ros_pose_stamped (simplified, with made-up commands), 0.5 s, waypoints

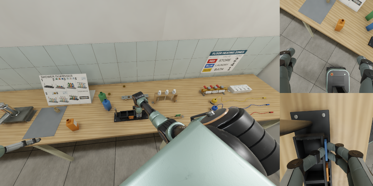R 510 -312 881, -2 0 -100, -87 49 2, 1, tips 0 -10 145, 12 8 147, -12 8 147. L 501 302 1207, 42 -6 -91, -2 -100 5, 126, tips 0 75 145, 12 -74 147, -12 -74 147. Base. Head -35 47. Camera 119 -45 1677, 55 -39 -73, -58 -82 0
right_pose: {position: {x: 0.5103, y: -0.3121, z: 0.8810}, orientation: {x: 0.504, y: -0.864, z: -0.005, w: 0.008}}
right_gripper: {position: 0.0008}
right_thumb: {thumb_x: 0.0000, thumb_y: -0.0099, thumb_z: 0.1454}
right_index: {index_x: 0.0115, index_y: 0.0079, index_z: 0.1467}
right_middle: {middle_x: -0.0115, middle_y: 0.0081, middle_z: 0.1467}
left_pose: {position: {x: 0.5006, y: 0.3017, z: 1.2065}, orientation: {x: 0.976, y: -0.002, z: 0.214, w: 0.028}}
left_gripper: {position: 0.1261}
left_thumb: {thumb_x: 0.0000, thumb_y: 0.0751, thumb_z: 0.1454}
left_index: {index_x: 0.0115, index_y: -0.0741, index_z: 0.1465}
left_middle: {middle_x: -0.0115, middle_y: -0.0741, middle_z: 0.1465}
base: {forward: 0.0000, left: 0.0000, turn_left: 0.000}
head: {pan: -0.616, tilt: 0.822}

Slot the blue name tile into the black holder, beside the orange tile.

right_pose: {position: {x: 0.4844, y: -0.3049, z: 0.9184}, orientation: {x: 0.373, y: -0.928, z: -0.006, w: 0.008}}
right_gripper: {position: 0.0179}
right_thumb: {thumb_x: 0.0000, thumb_y: -0.0186, thumb_z: 0.1455}
right_index: {index_x: 0.0115, index_y: 0.0165, index_z: 0.1468}
right_middle: {middle_x: -0.0115, middle_y: 0.0166, middle_z: 0.1467}
left_pose: {position: {x: 0.5007, y: 0.3015, z: 1.2065}, orientation: {x: 0.976, y: -0.002, z: 0.214, w: 0.028}}
base: {forward: -0.0001, left: 0.0000, turn_left: 0.000}
